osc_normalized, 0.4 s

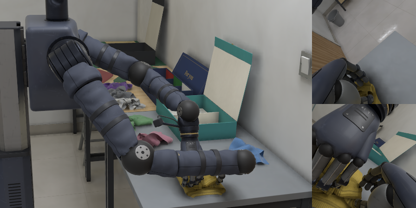R 534 -235 846, 3 42 -91, 6 90 42, 26, tips 15 26 125, 21 67 125, 4 67 125, -12 67 122, -28 68 110. L 424 -230 845, 2 26 -97, 7 96 26, 27, tips 15 -26 125, 21 -68 126, 4 -68 125, -13 -67 121, -28 -69 110. Base. Camera -38 -1567 1556, 25 92 -31, 97 -25 2

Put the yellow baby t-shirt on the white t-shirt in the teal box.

[0.000, -0.012, 0.002, 0.000, 0.000, 0.000, 0.44, 0.000, 0.000, 0.000, 0.000, 0.000, 0.000, 0.000, 0.000, 0.000, 0.000, 0.000, 0.000, 0.000, 0.000, 0.000, -0.003, -0.013, 0.002, 0.000, 0.000, 0.000, 0.45, 0.000, 0.000, 0.000, 0.000, 0.000, 0.000, 0.000, 0.000, 0.000, 0.000, 0.000, 0.000, 0.000, 0.000, 0.000, 0.000, 0.000, 0.000]
